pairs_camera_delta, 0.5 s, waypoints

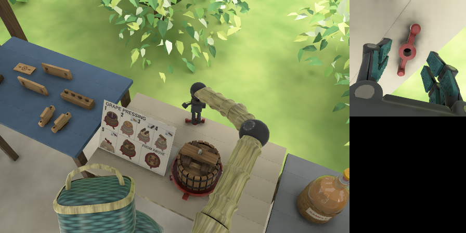R 122 -3 1732, -1 58 81, 1 -81 58, 66. Base. Camera 2207, 0 -59 -81

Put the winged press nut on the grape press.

position x=+0 y=+28 z=+38 rotation rx=+0.2 ry=+0.5 rz=+0.2 grip=-40 | base forward=+0 left=+0 turn_left=+0.0
